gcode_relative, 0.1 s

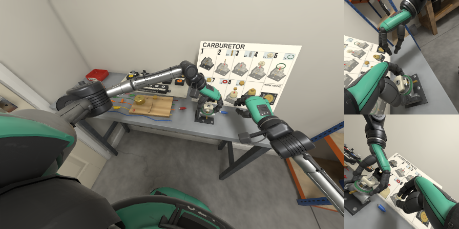R 523 -97 106, 60 27 -75, 68 32 66, 8, tips 15 35 124, 21 58 125, 4 58 125, -12 59 122, -28 61 110. L 510 18 63, 1 -2 -100, -32 95 -2, 56, tips 15 -10 124, 24 -80 125, 6 -81 125, -10 -40 63, -21 -39 57. Base. Head 21 45. Camera 113 30 467, 59 26 -77, 36 -93 -3

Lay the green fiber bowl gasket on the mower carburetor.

T1 G91 G1 X0.0 Y0.0 Z0.0 A0.0 B0.0 C0.0 S8.0
T2 G91 G1 X0.0 Y0.0 Z0.0 A0.0 B0.0 C0.0 S61.2
T2 M100 (thumb) 0.0 1.2 0.0
T2 M100 (index) 0.0 -1.0 0.0
T2 M100 (middle) 0.0 -1.0 0.0
